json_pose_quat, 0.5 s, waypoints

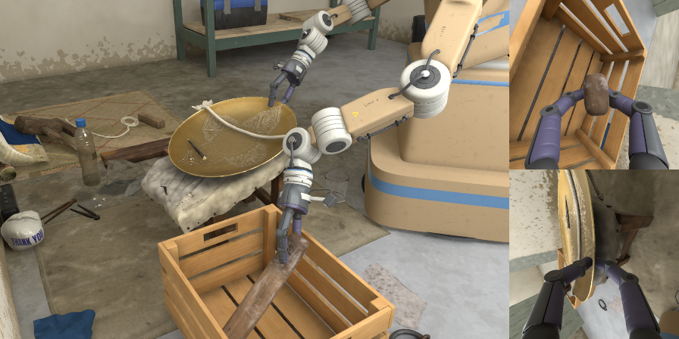R 556 162 345, 39 62 -68, -36 -58 -73, 0, tips 0 -10 146, 0 5 146. L 419 710 228, 1 67 -74, 22 72 66, 19, tips 0 18 145, 0 -17 145. Camera 325 1397 807, 20 -85 -48, -97 -23 0
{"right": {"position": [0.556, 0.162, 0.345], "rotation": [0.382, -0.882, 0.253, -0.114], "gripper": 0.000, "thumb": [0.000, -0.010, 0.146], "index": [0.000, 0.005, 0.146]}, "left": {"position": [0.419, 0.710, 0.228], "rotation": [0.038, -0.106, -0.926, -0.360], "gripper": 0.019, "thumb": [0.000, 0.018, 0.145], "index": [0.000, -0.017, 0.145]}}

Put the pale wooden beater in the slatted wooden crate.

{"right": {"rotation": [0.381, -0.882, 0.253, -0.113], "gripper": 0.001, "thumb": [0.000, 0.000, 0.142], "index": [0.000, -0.003, 0.142]}, "left": {"position": [0.416, 0.705, 0.218], "rotation": [-0.015, 0.034, -0.957, -0.289], "gripper": 0.004, "thumb": [0.000, -0.011, 0.130], "index": [0.000, 0.023, 0.121]}}
